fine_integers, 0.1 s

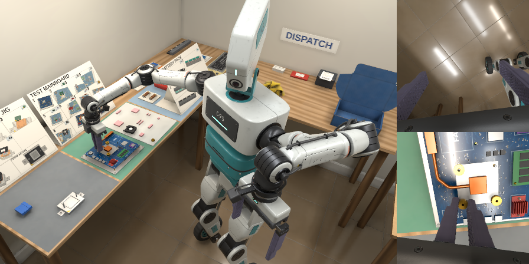R 512 -461 55, 0 0 -100, -25 97 0, 16. L 362 447 415, 0 0 -100, 0 -100 0, 128. Base. Camera 767 748 1146, -44 -63 -64, -84 54 5
51202,-46139,5503,3882,-31155,-14,1584,36178,44679,41548,31414,22,11,12800,0,0,0

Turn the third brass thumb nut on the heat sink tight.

51176,-46159,5530,-3695,-31180,-21,0,36177,44689,41523,31414,24,15,12800,21,-2,2
